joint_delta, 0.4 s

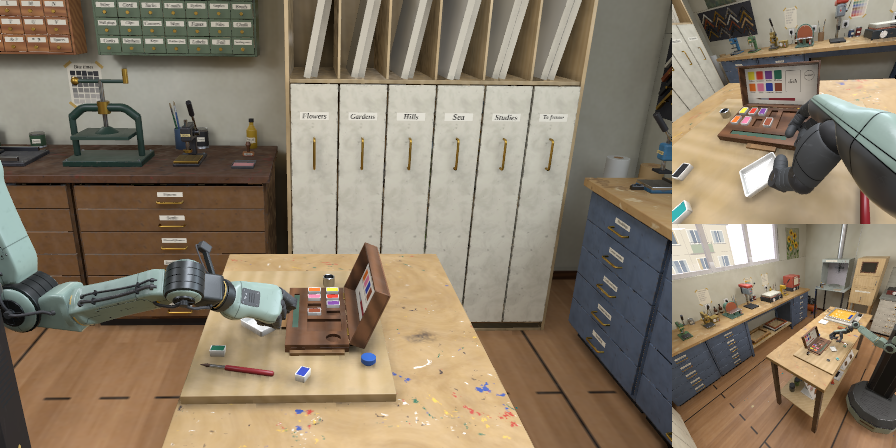R joints 101 8 100 41 -72 7, 160 -555 90, 68 -4 -74, -5 -100 1, 20, tips 22 29 129, 23 84 130, 8 52 89, -13 49 79. Torso joints 714. Base. Camera -943 -662 713, 94 -4 -35, -4 -100 1

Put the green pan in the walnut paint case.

R574422603470431437500t500500500i500500500m500500499r500500500 B500500500
